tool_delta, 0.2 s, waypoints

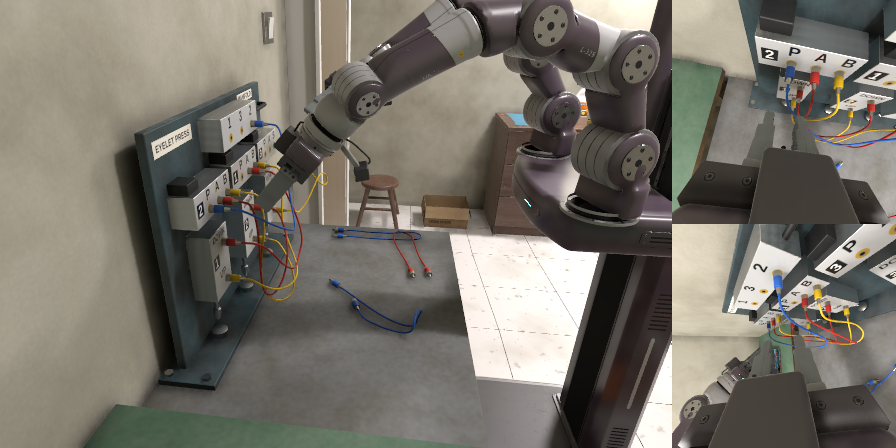R -48 196 957, -70 42 -57, 1 81 59, 26. L -110 272 691, -64 77 8, 14 1 99, 26. Base. Camera 592, 0 42 91, 100 0 0

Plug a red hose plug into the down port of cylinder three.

R453536479495487468500 L470497478500499500500 B500500500
